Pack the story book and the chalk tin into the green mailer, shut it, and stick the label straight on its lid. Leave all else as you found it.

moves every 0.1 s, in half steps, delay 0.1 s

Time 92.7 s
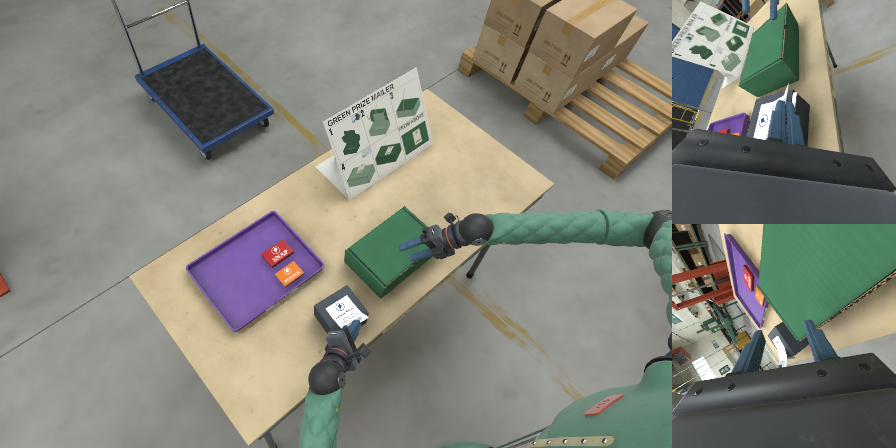C557 R563814427420560498560580498049e732773422 L526821376539543582538573443000e494802205

R505494514522472509500 L502448498
R505492516525472511497 L502450498
R505492516525474511500e497470516 L502450500
R505492516522474509496e495474516 L502448504e493498520
R505494516522472509500 L509452516
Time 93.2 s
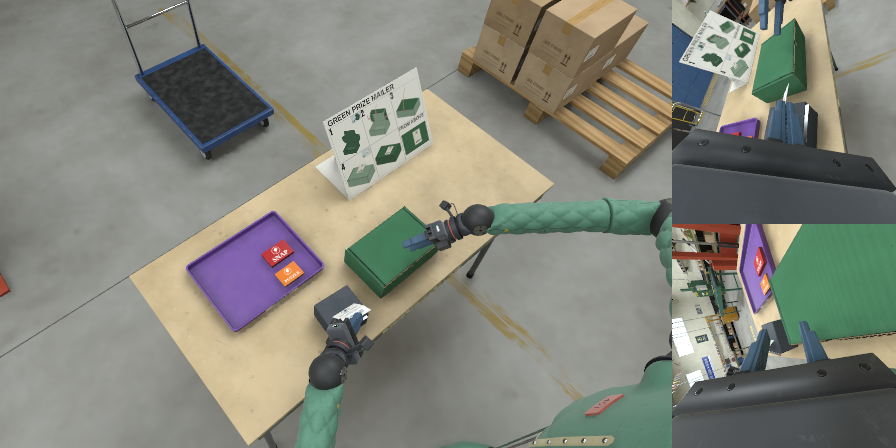C557 R564813432416554490549582530038e734765426 L527808376539543582538573443000e491800206

R507494516522472509497 L515460529500502500500
R505492516525472511500 L524472545
R505494514525472511496 L529488553500504500500
R505494514524472509500 L531494557502504500500
R507492514524472509497 L529496557
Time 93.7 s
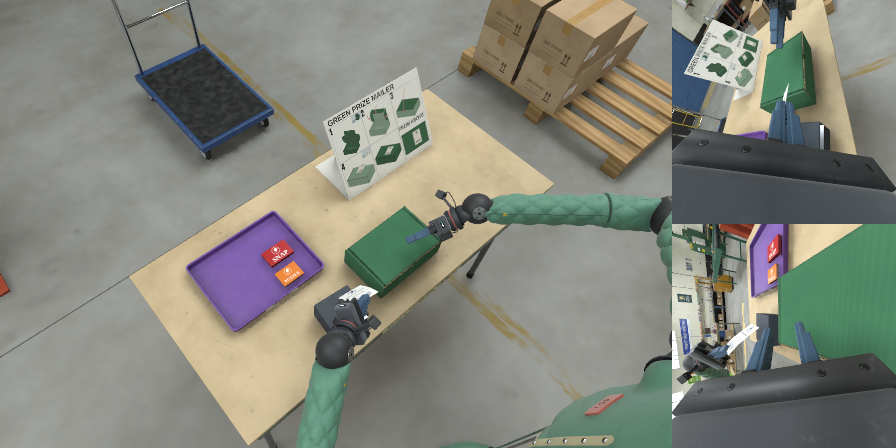C557 R565812437416550480531576557031e734763426 L532801387541543581537573443000e491803219

R507494516524474509500 L529496557500502500500
R507494514522474509496 L529494555500504500500
R505494514522472509500 L531496557
R505494514523472511497 L531496557502502500500
R505494516525474511500 L529496557502502500500
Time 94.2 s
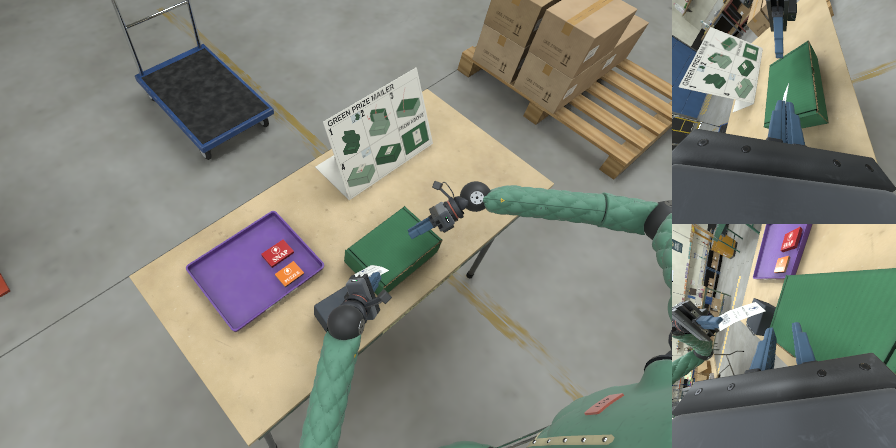C557 R567812442418548469507563577021e733767425 L540801404543543580536573442000e495808237

R507494516524474509497 L531496557
R507494516524472509500 L531496557500502500500
R507494514522472509496 L529496555500502500500
R507494514522474509500 L529496557
R507494516522474509497 L529498555
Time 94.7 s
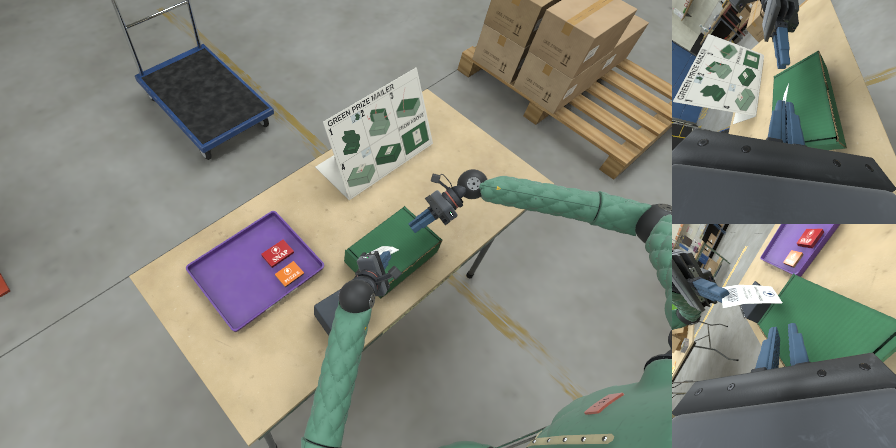C557 R568811447423549459481544588014e729771425 L548800420544542579534573441000e499811255

R507494516524472509500 L529498557
R507494516524474509500 L529498555500496500500
R507496514522474509500 L531502555500492500500e543514564
R507496516522474509496 L529504553500488500500e551518560
R507496516522474509500 L522506541500484500500e552520546
